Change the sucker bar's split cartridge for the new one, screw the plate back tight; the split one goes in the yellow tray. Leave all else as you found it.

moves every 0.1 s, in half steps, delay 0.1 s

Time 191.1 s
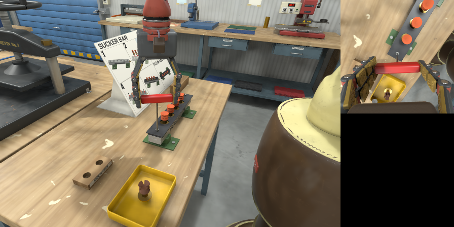C532 R490568378500600500600500493088e571433368

R503500504499628502500
R503500504500628500500
R504500502500618500500
R504500502502566501500
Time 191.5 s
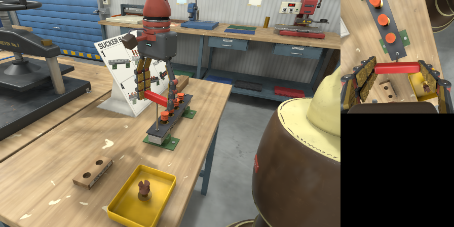C532 R490568378500600500561500421088e571433368

R504496502502510501500
R504490502500488500500
R504482502500486500500
R504482502500460500500
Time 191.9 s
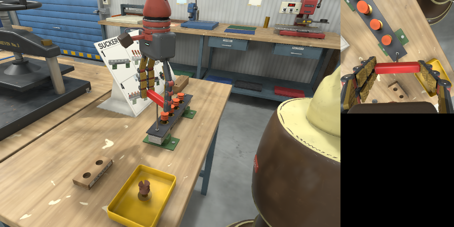C532 R490567378500600500559500420088e572432368

R504486502502426501500
R504498500502406501500
R502500501500402500500
R502500501501402498500
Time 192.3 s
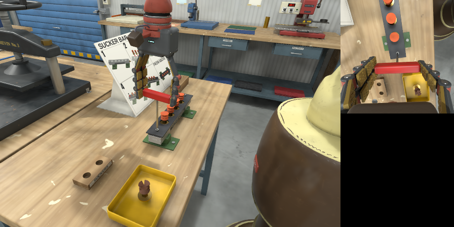C532 R490566378499600501594501466088e573432368

R504500502501408498500
R504498502500440500500
hold
hold
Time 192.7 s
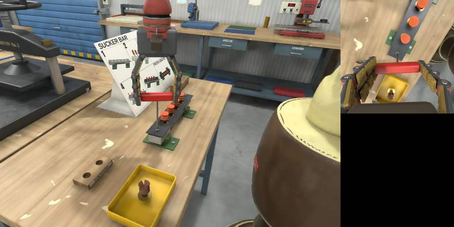C532 R490566378500600500600500509088e572432368

R502496501500500500500
R502498501
hold
hold
R504498502
